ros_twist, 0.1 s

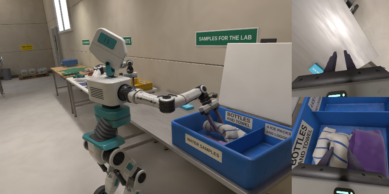R 356 -703 104, 6 -49 -87, -96 21 -19, 57. L 512 317 182, 0 0 -100, -74 68 0, 30. Base. Camera -794 -1277 687, 66 70 -28, 71 -70 -7

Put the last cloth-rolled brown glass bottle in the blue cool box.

right_twist: {linear: {x: 0.038, y: 0.001, z: -0.071}, angular: {x: 0.00, y: 0.00, z: 0.00}}
right_gripper: {position: 0.048}
left_twist: {linear: {x: 0.000, y: 0.000, z: 0.000}, angular: {x: 0.00, y: 0.00, z: 0.00}}
left_gripper: {position: 0.030}
cmd_vel: {linear: {x: 0.000, y: 0.000}, angular: {z: 0.00}}
